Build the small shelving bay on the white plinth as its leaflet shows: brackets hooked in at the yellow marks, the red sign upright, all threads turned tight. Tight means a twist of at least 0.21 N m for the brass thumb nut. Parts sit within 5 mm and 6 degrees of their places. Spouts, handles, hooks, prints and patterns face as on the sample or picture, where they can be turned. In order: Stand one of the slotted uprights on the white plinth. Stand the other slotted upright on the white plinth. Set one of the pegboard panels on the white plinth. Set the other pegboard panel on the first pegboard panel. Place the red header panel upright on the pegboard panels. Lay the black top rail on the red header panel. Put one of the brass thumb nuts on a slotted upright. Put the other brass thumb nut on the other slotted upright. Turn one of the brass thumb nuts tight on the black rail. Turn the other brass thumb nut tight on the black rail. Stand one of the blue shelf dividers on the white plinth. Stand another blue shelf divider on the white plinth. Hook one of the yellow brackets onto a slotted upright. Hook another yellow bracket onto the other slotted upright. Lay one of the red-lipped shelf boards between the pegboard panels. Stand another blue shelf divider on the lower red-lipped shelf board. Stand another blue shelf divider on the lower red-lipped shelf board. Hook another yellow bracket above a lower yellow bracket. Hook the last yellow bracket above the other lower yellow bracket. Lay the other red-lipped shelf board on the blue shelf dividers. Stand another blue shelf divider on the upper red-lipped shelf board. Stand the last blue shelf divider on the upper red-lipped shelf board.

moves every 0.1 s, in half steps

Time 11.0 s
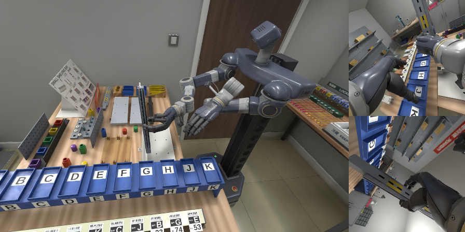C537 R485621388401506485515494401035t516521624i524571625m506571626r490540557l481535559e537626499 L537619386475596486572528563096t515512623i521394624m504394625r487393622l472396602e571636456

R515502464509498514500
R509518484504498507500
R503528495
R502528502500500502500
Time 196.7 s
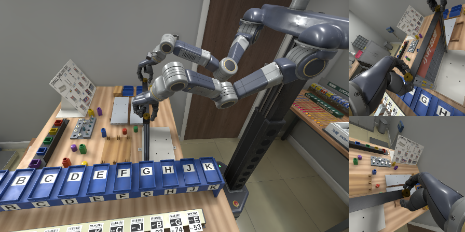C537 R473604461500600500409501541033t515523625i524570626m506571626r490540566l479539559e572574447 L485604382500600500591500459032t515477625i524430626m506430625r490459565l478461559e564585404

R500500504502404500500e494528522 L500500502500404500500
R500498502500402500500 L500500502500402500500r500501501
R502498502500400500500 L502498502500400500500
R504500502500398500500 L502496502500398500500
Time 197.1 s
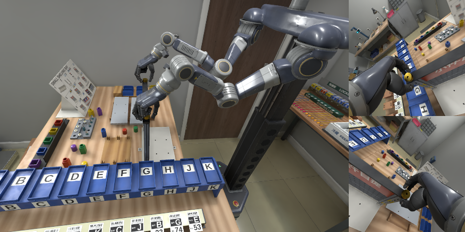C537 R473604462500600501405500470033t515523625i524570626m506571626r490540566l479539560e568578452 L485604382500600501595500531032t515477625i524430626m506430625r490460566l478461560e571592415

R504500502500396500500e436478543 L502496502498398500500
R504498502498396500500 L502498504498398500500
R502498500498398498500 L500500502500398498500
R502498500500398498500 L500498502500398498500
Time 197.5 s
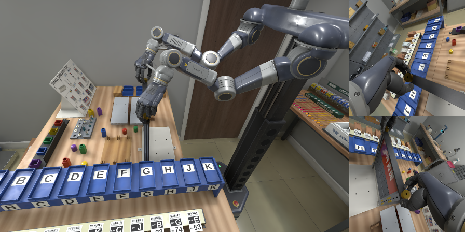C537 R472604462500600501452501412033t515523625i524570626m506571626r490540566l479539560e554573463 L485604383500600501547499588032t515477625i524430626m506430625r490460566l478461560e569587422

R504498500500398498500 L502496500500400500500
R506498503498408498500 L504498498498410500500
R506498503498426500500 L504498498498426500500
R506498501500456500500 L504496498500454500500
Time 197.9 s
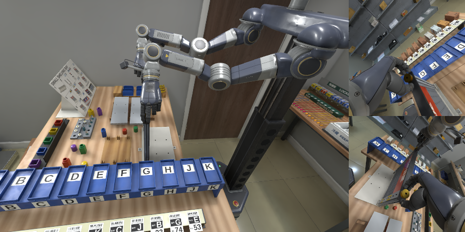C537 R472604462500600500513500401033t515523625i524570626m506571626r490540566l479539560e541562479 L485604383500600500487500599032t515477625i524430626m506430625r490460566l478461560e560572420

R508498501500482500500 L506496499
hold
hold
Rt500503500i500497500m500498500 Lt500497500i500503500m500502500
